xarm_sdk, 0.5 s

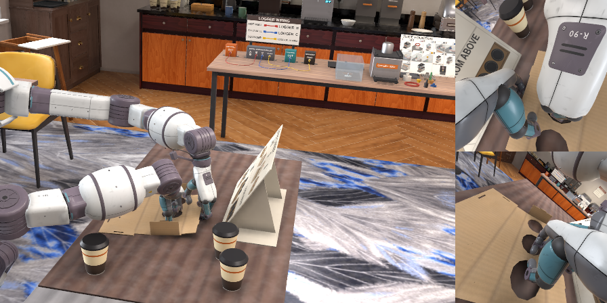R 862 87 6, 6 5 -100, -11 99 4, 4, tips 23 40 133, 27 73 135, 9 55 80. L 911 166 16, -38 23 -90, -78 45 44, 24, tips 24 -28 133, 25 -90 136, 9 -54 93. Base. Camera 1419 -1410 921, -23 90 -38, 96 27 6
right.set_servo_cartesian([862.2, 87.0, 6.2, 177.7, 3.8, -174.0])
right.set_gripper_position(31)
right.move_thumb(23.3, 39.5, 133.3)
right.move_index(27.0, 73.2, 135.2)
right.move_middle(8.8, 55.3, 79.9)
left.set_servo_cartesian([910.7, 165.9, 16.4, 154.0, 0.3, -120.3])
left.set_gripper_position(170)
left.move_thumb(24.3, -27.8, 133.3)
left.move_index(24.7, -89.5, 135.5)
left.move_middle(8.5, -54.5, 93.2)
base.move(0.0, 0.0, 0.0)

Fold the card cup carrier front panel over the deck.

right.set_servo_cartesian([862.1, 86.9, -4.0, 178.6, 3.9, -174.0])
right.set_gripper_position(0)
right.move_thumb(26.1, 56.0, 126.4)
right.move_index(29.8, 58.7, 128.2)
right.move_middle(8.8, 55.3, 78.9)
left.set_servo_cartesian([892.1, 162.6, 40.7, 154.1, 0.3, -120.3])
left.set_gripper_position(163)
left.move_thumb(24.4, -27.6, 133.3)
left.move_index(25.0, -87.8, 134.9)
left.move_middle(7.8, -54.5, 92.8)
